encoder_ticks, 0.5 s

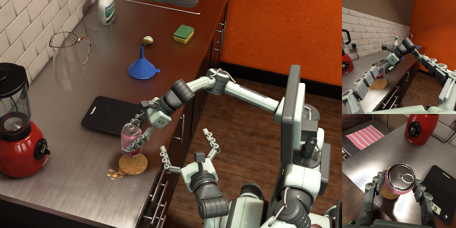R joints 97 9 -60 88 -116 91 42, 629 113 119, 60 34 -72, 50 -87 0, 65. L joints 57 53 12 121 -71 77 23, 430 203 277, 53 -85 -7, -80 -52 30, 116. Torso joints 214. Camera 257 1053 1245, 17 -69 -71, -96 -28 4
3156,2156,1366,3044,726,3080,2531,65,2700,2651,2186,3423,1238,2923,2310,116,214

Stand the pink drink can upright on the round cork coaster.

3120,2160,1347,3084,710,3054,2540,59,2699,2651,2186,3424,1238,2923,2310,116,214
